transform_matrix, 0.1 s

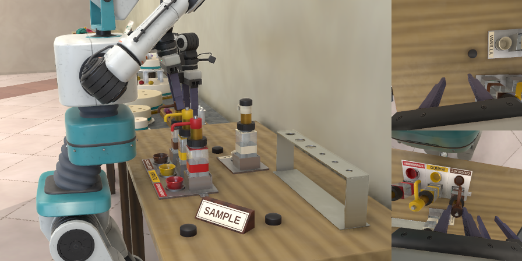R 300 111 1018, 18 0 -98, 0 100 0, 32. L 370 259 943, 1 0 -100, 12 -99 0, 69. Base. Camera -24 -1520 1364, 22 94 -25, 97 -23 -3
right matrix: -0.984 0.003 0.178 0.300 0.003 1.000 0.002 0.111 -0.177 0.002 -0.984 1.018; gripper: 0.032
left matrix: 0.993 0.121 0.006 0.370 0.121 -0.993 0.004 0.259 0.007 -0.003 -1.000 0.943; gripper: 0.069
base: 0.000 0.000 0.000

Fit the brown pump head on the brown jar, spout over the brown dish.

right matrix: -0.984 0.001 0.176 0.300 0.002 1.000 0.002 0.111 -0.176 0.002 -0.984 1.003; gripper: 0.022
left matrix: 0.993 0.121 0.005 0.370 0.121 -0.993 0.003 0.259 0.006 -0.002 -1.000 0.943
